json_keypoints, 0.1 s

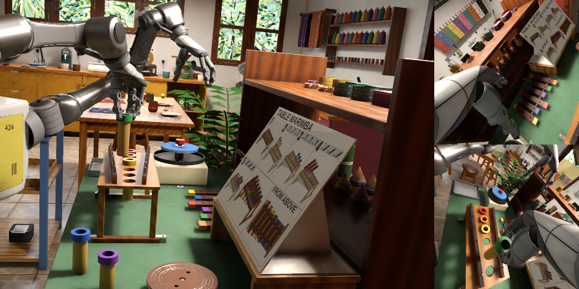R 466 101 332, -1 -2 -100, 15 99 -2, 32, tips 15 26 134, 26 75 135, 7 75 135, -11 47 60. L 519 432 419, 0 0 -100, -100 0 0, 104, tips 9 10 133, 26 -112 135, 7 -113 135, -11 -43 71. Base. Camera 1061 -936 521, -29 93 -21, 94 32 9
{"right": {"points": [466.8, 103.1, 451.6, 462.3, 75.4, 332.0, 470.0, 127.3, 331.2], "thumb": [14.5, 25.9, 133.7], "index": [26.2, 74.5, 135.1], "middle": [6.7, 74.5, 135.3], "ring": [-11.0, 47.0, 60.2]}, "left": {"points": [519.5, 432.4, 539.4, 457.4, 432.1, 419.5, 581.1, 432.2, 419.2], "thumb": [8.7, 10.1, 133.0], "index": [25.8, -112.4, 134.9], "middle": [6.5, -112.6, 135.3], "ring": [-11.0, -43.0, 71.1]}, "base": [0.0, 0.0, 0.000]}

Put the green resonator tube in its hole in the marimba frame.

{"right": {"points": [457.1, 146.0, 434.5, 454.2, 126.6, 314.6, 459.8, 164.1, 314.4], "thumb": [15.5, 41.2, 130.5], "index": [24.9, 66.3, 133.2], "middle": [6.6, 67.5, 133.0], "ring": [-11.0, 46.4, 60.1]}, "left": {"points": [519.3, 432.2, 539.4, 457.2, 432.0, 419.6, 580.9, 432.0, 419.3], "index": [25.9, -112.4, 134.9], "ring": [-11.0, -43.0, 71.0]}}
